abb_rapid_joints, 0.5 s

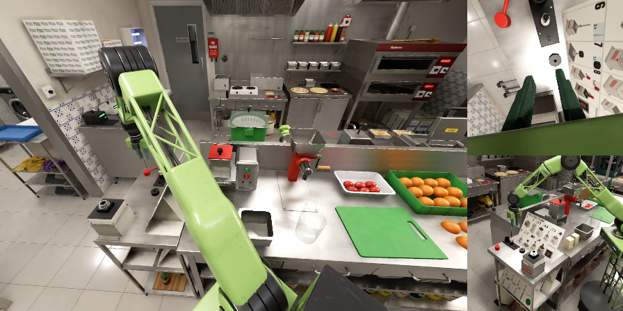R joints 7 46 88 0 46 43, 943 -104 236, -1 0 -100, -76 -64 0, 32. Torso joints 816. Camera 0 131 871, 55 -58 -60, -73 -69 0
MoveAbsJ [6.7,45.8,88.2,0.1,46.4,43.0], vmax, fine, tool0;
g_MoveTo 32.4;
Set_torso [815.6];

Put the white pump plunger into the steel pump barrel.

MoveAbsJ [10.7,48.7,81.4,-0.1,50.0,39.3], vmax, fine, tool0;
